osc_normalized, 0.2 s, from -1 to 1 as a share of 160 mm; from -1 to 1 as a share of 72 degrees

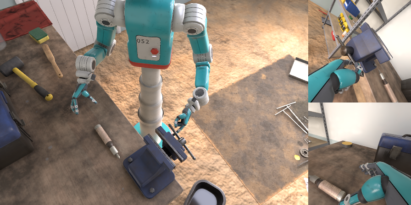R 300 -202 119, 50 50 -71, 71 -71 0, 63, tips 10 -8 81, 14 69 82, 3 70 83, -8 70 80, -19 69 68. L 292 118 75, 33 -94 1, -83 -29 47, 0, tips 22 -51 62, 6 -82 74, 4 -26 42, -6 -25 39, -14 -25 36. Camera 711 99 805, -56 -6 -82, -13 99 1

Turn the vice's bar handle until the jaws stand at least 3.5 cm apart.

[-0.010, -0.007, 0.002, 0.000, -0.002, 0.000, -1.00, 0.000, 0.000, 0.000, 0.000, 0.000, 0.000, 0.000, 0.000, 0.000, 0.000, 0.000, 0.000, 0.000, 0.000, 0.000, 0.163, 0.174, 0.112, 0.000, 0.000, 0.000, 1.00, 0.000, 0.000, 0.000, 0.012, 0.027, 0.007, 0.000, 0.000, 0.000, 0.000, 0.000, 0.000, 0.000, 0.000, 0.000]
